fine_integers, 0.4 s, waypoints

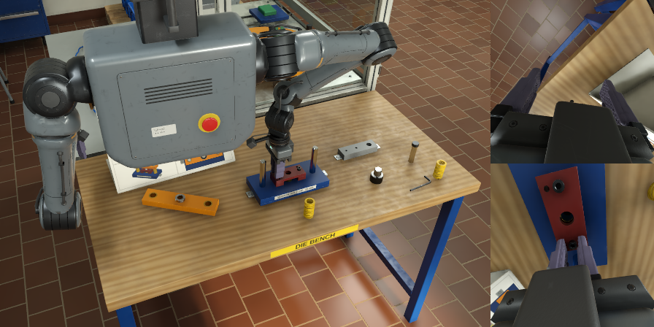R 216 -335 72, 0 0 -100, -100 -8 0, 19. L 380 300 132, 0 0 -100, 63 -77 0, 94. Base. Camera -938 119 1144, 73 -22 -64, -29 -96 0
21623,-33499,7191,23065,-21330,79,1904,37956,29981,13196,29567,10567,-53,9400,0,0,0

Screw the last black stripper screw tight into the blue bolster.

21587,-33495,7191,24066,-20125,7,4,37934,29999,13196,29566,10568,-56,9400,2,-2,3
